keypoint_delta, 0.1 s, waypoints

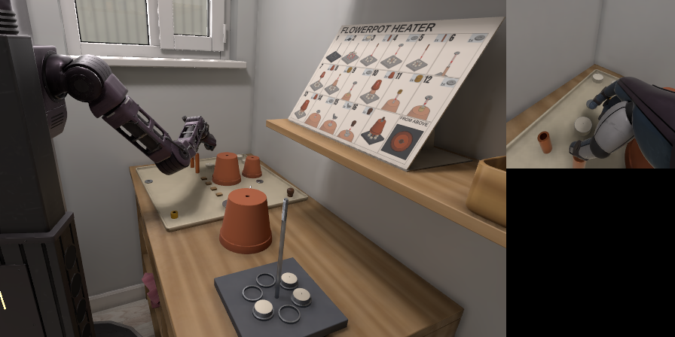R -200 427 1301, -35 84 42, 76 -1 65, 35, tips 12 7 104, 13 72 105, 5 37 62, -8 34 55, -18 33 50. Base. Camera 1319, 2 37 93, 100 -5 0

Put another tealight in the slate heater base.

R515536524504501501497501495t500499500i500499500m500500499r500500499l501500499 B500500500
